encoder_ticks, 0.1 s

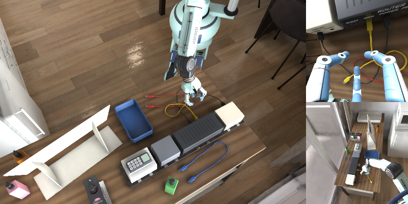R joints -4 39 90 30 41 66, 562 123 83, 9 34 -93, 11 -94 -33, 43, tips 0 -30 147, 26 15 146, -26 15 147. Torso joints 280. Base. Camera 1274 105 1190, -49 -14 -86, -28 96 0
2005,2486,3067,2387,2519,2802,43,0,-30,147,26,15,146,-26,15,147,280,0,0,2048

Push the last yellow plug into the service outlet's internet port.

1988,2503,3023,2277,2617,2745,43,0,-29,146,26,15,146,-25,15,146,280,0,0,2048
